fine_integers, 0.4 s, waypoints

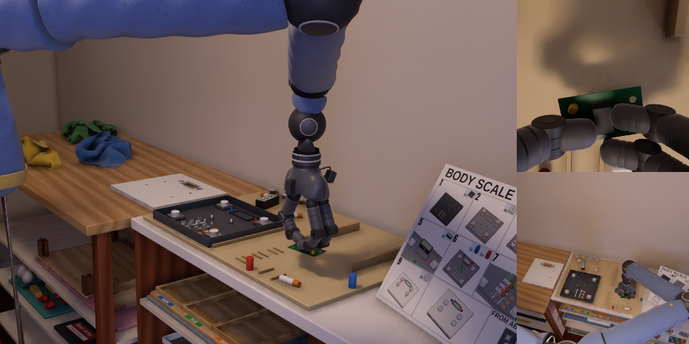R 663 -395 67, 0 -2 -100, 0 -100 2, 5, tips 0 -16 159, 15 15 161, -15 9 159. Base. Camera -241 -1405 588, 59 77 -26, 80 -61 2
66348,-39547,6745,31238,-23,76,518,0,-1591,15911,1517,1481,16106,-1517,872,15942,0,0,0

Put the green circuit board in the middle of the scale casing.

67133,-24941,6716,31226,-1444,-8,0,0,-1247,15726,1517,1033,15921,-1517,849,15948,-1,-4,-2
